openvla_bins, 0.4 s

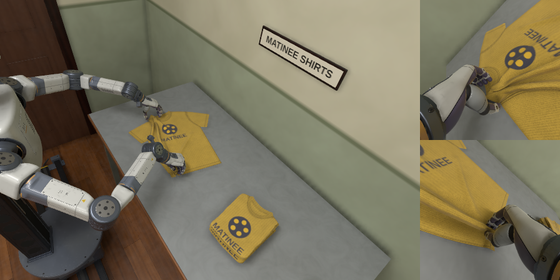R -170 143 1264, -8 70 71, 89 -26 36, 2, tips 16 40 123, 21 59 125, 4 57 125, -12 54 121, -28 55 109. L -335 -139 1499, -8 71 70, -89 27 -37, 60, tips 15 -9 124, 21 -84 125, 4 -84 125, -12 -85 122, -28 -87 110. Base. Camera 1026, 8 -70 -71

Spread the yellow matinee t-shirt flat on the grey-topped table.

128 128 128 128 128 128 0 128 128 128 128 128 128 128 128 128 128 128 128 128 128 128 129 128 126 128 128 128 159 128 128 128 128 128 128 128 128 128 128 128 128 128 128 128 128 128 128
